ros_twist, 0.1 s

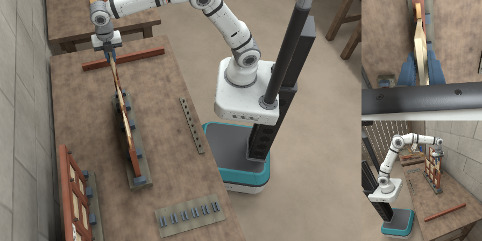R 621 206 391, 0 0 -100, -91 -41 0, 15. Base. Camera 177 1111 1334, 9 -56 -82, -99 -16 0

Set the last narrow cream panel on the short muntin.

twist: {linear: {x: 0.001, y: -0.004, z: -0.022}, angular: {x: 0.00, y: 0.00, z: 0.00}}
gripper: {position: 0.008}
cmd_vel: {linear: {x: 0.000, y: 0.000}, angular: {z: 0.00}}
